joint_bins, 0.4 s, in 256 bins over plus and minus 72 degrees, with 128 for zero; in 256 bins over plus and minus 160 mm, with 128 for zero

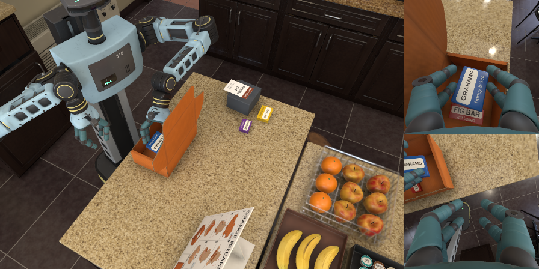R joints 117 76 -81 135 -72 103 -28, 348 -251 1058, 24 -1 -97, 0 -100 0, 30, tips 19 -23 131, 19 23 131, -19 22 131, -19 -23 131. L joints 107 24 -98 107 -91 48 -67, 459 -96 989, 28 -56 -78, -90 -44 -1, 50, tips 19 33 131, 19 -33 131, -19 -36 131, -19 36 131. Torso joints 625. Base. Camera 1029 -439 1883, -42 43 -80, 73 68 -1

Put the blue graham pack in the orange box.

128 128 128 128 128 128 128 69 128 128 128 128 128 128 128 128 128 128 128 128 117 126 120 128 110 119 136 114 128 128 128 128 128 128 128 129 128 128 127 128 128 128 128 128
